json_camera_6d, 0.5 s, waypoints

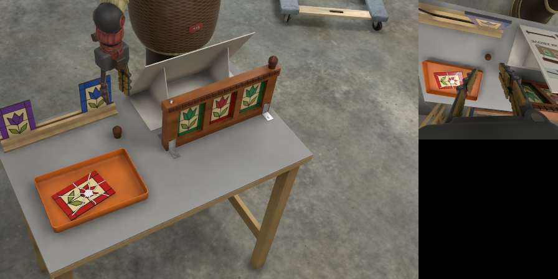R -293 -147 1615, -7 66 75, 72 -48 49, 56. Base. Camera 1354, 9 -65 -75
{"arm": {"position": [-0.293, -0.147, 1.615], "rotation": [-0.685, -0.579, 0.443, 0.725, -0.479, 0.495], "gripper": 0.056}, "base": [0.000, 0.000, 0.000]}

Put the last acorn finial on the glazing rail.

{"arm": {"position": [-0.308, -0.050, 1.730], "rotation": [-0.975, -0.206, 0.082, 0.208, -0.720, 0.662], "gripper": 0.056}, "base": [0.000, 0.000, 0.000]}
